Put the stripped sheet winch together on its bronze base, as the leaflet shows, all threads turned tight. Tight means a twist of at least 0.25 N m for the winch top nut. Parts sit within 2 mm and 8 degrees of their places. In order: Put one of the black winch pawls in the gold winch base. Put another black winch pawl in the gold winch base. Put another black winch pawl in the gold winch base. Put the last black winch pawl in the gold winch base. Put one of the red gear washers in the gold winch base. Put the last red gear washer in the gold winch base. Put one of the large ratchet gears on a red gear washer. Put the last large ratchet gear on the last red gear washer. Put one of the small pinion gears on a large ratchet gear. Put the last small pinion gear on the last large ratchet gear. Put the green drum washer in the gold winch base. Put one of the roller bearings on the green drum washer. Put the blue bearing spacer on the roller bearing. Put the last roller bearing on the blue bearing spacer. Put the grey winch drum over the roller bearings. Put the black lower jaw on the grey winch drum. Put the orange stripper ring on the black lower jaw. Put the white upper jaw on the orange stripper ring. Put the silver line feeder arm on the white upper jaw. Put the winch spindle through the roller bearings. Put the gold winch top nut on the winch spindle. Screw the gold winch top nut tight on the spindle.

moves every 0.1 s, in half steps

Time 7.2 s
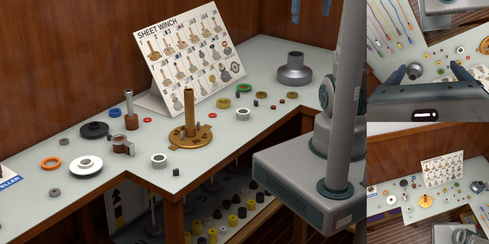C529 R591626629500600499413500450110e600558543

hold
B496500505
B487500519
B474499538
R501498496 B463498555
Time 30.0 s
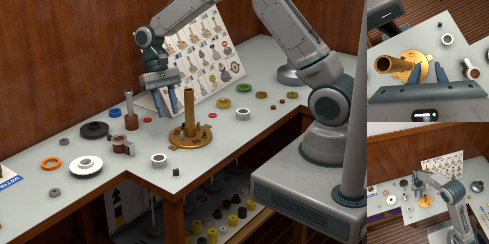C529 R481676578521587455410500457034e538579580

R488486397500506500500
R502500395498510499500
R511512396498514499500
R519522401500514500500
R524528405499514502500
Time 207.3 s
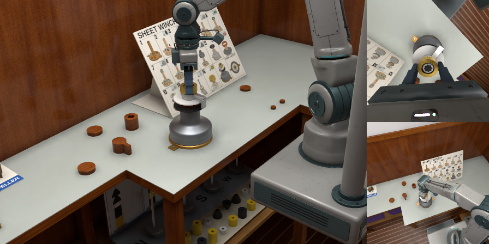C529 R497660586500600501494501400049e573561569

R499502502496610499500
R501502503497608501500
R501502503497608501500
R501502503497610501500
R501502503497610501500
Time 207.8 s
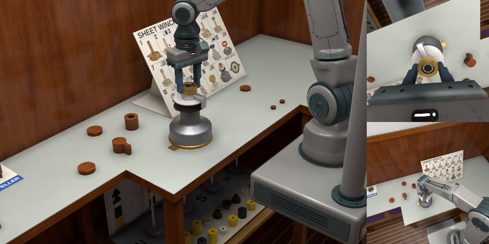C529 R497660586501600501413501451049e572561566

R501502503496610502500
R501502503497608501500
R501502503499608502500
R501502503499610502500e500498500
R501502503499610502500
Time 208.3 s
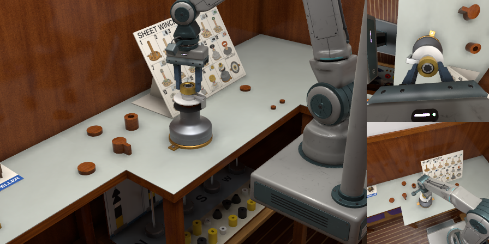C529 R497660586501600500412500547049e571561564

R499502502499608502500
R499502502500608500500
R499502502498610499500
R499502502498602499500
R499502502497564501500
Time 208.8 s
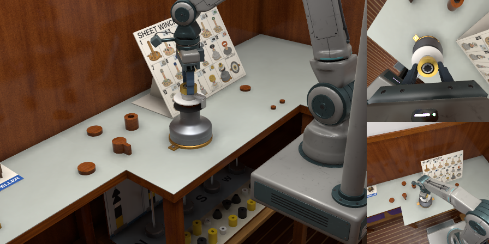C529 R497660586500600501491499600049e571560563

R499500502497524501500
hold
hold
R499500502497500501510
hold
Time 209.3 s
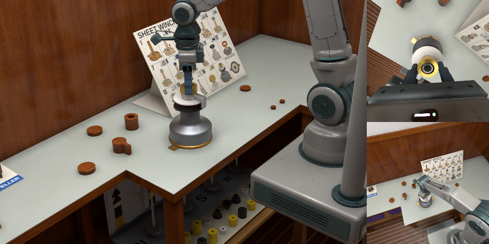C529 R497660586500600501502499600058e571560562

hold
R501502498500498500500
R501502498500492500500
R500500500500454500500
R500500500500414500500
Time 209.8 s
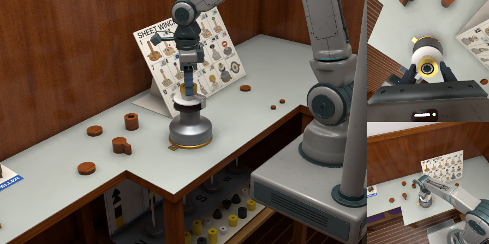C529 R497660586500600500488500599059e570560563

R500500500502396501500
R500500500502392501500
R502498501502390501500
R500500500500390500500
R500500500500392500500e504502515
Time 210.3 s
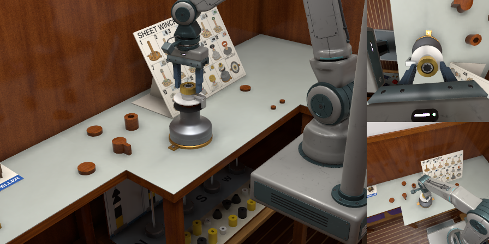C529 R497660586500600500411500545059e571560564

R500500500502392501500
R502498501502390501500
R500498500503390499500
R500500500503392499500
R500500500500392500500
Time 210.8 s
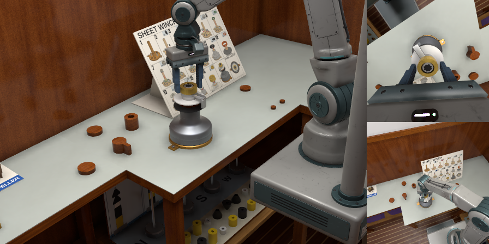C529 R497660586500600501414500449059e572561567

R500500500500392500500
R500500500502390501500
R500500500502390501500
R500500500502392501500e506504519
R500500500500392500500
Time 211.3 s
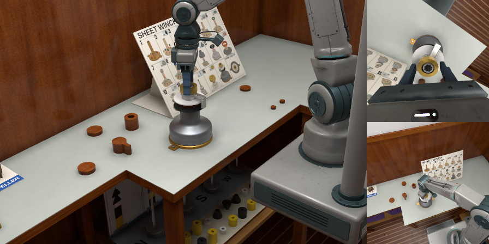C529 R497660586500600500497500400059e573561570

R502500501500390500500
R500498500502390501500
R500498500502392501500
R500500500502392501500
R500500500502392501500e509508533
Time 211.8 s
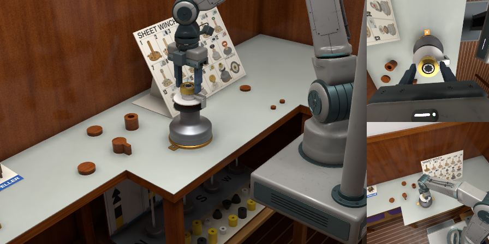C529 R497660586500600500582500443059e575563575

R500500500502392501500
R500498500502390501500
R500500500502390501500
R500500500502398501500
R500500500500436500500
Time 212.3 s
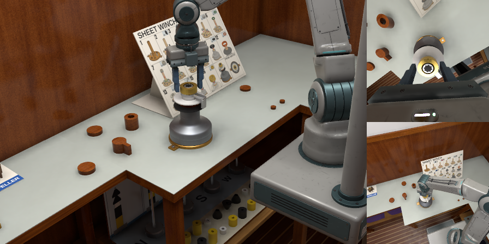C529 R497660586500600500593500538059e577566586

hold
hold
R502500501500500500478
R502500501
hold
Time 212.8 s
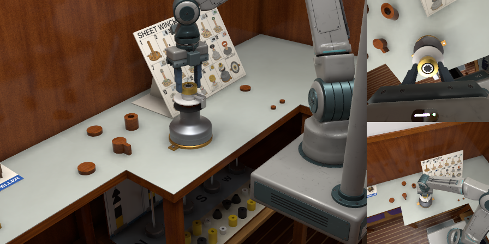C529 R497660586501600500588499547049e578567588

hold
R500500500499508502500
R500500500500546500500
R500500500500586500500
R500500500498604499500
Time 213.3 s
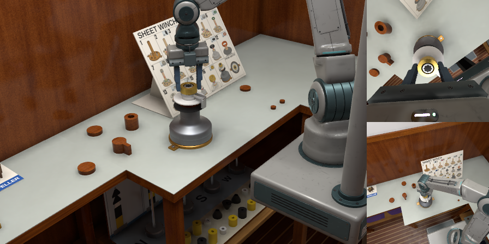C529 R497660586500600500600500507049e577565583

R500500500498608499500
R500500500498608499500e493490468
R500502500498608499500
R499502502498610499500
R499502502498610499500
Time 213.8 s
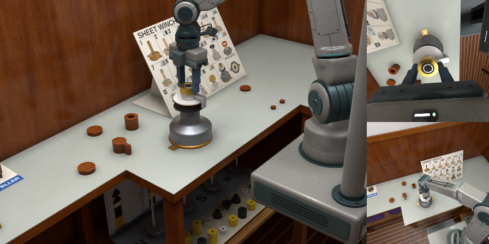C529 R497660586499600500560501420049e575562573

R499502502498608499500
R499502502497608498500
R499502502497608498500
R499502502497610498500
R499502502497610498500e497502498
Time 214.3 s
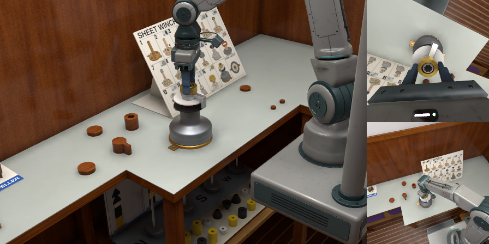C529 R497660586500600501465501406049e573561568

R499502502496608499500
R499502502497608501500
R498502503497610501500
R498502503497610501500
R499502504499610502500
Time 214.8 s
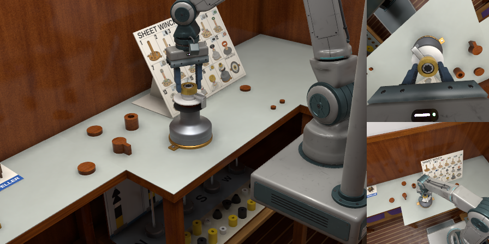C529 R497660586501600500402501479049e572561566

R499502504499610502500
R499502504499608502500
R499502504499608502500
R499502504500610500500
R499502504500610500500
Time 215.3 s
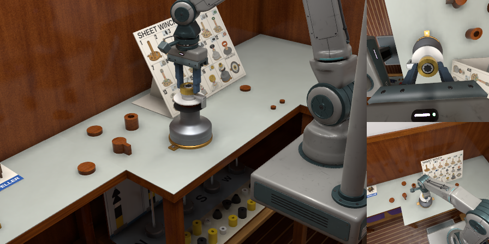C529 R497660586500600500430500572049e571561564

R501502503500608500500e500498500
R501502503500608500500
R501502503498602499500
R501502503498566499500
hold
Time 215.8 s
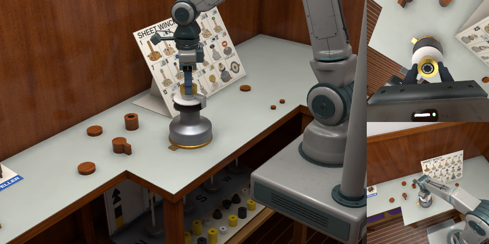C529 R497660586500600500501500600049e571560563

hold
hold
R501502503500500500510
R501502503500500500509
R500500500498498499500
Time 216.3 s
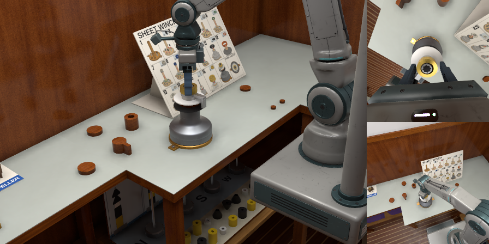C529 R497660587500600501502499600058e571560563

hold
R501500498500476500500
R501500498500434500500
R500500500500402500500
R499500502500392500500
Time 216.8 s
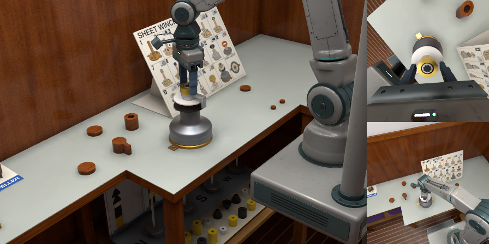C529 R497660586500600500452500588058e571561563

R500500500502390501500
R501500498502390501500
R500500500502392501500
R502500501500392500500
R502500501500390500500
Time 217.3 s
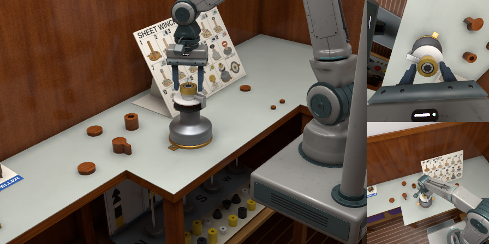C529 R497660586500600500400500507058e571561565

R500498500502390501500e504502515
R500498500502392501500
R502500501502392501500
R500500500500390500500
R500500500501390498500
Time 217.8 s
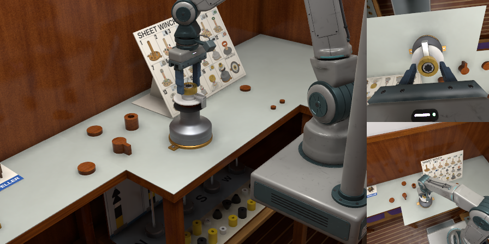C529 R497660586500600500441500419058e572561568

R500500500502392501500
R500500500502392501500
R500500500502390501500
R500500500502390501500
R500498500502392501500
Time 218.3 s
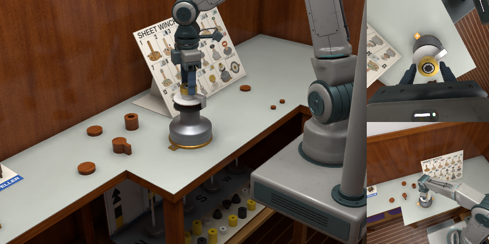C529 R497660586500600500527500404058e573561571

R500498500502392501500e507506524
R500500500502392501500
R502500501502392501500
R501500498502390501500
R500500500502390501500
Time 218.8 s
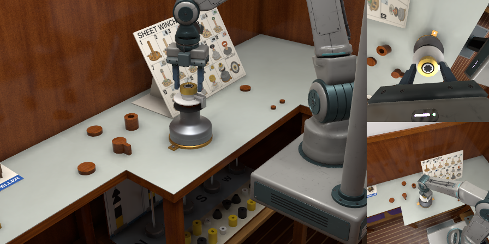C529 R497660586500600500598500480058e576563577

R499500502502392501500
R500498500502392501500e510518553
R500498500500416500500
R500500500500458500500
hold
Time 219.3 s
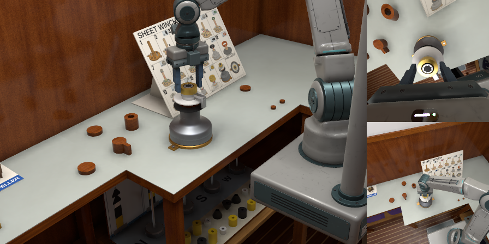C529 R497660586500600500588500547058e578566587

hold
R502500501500500500479
hold
hold
R500500500500502500500
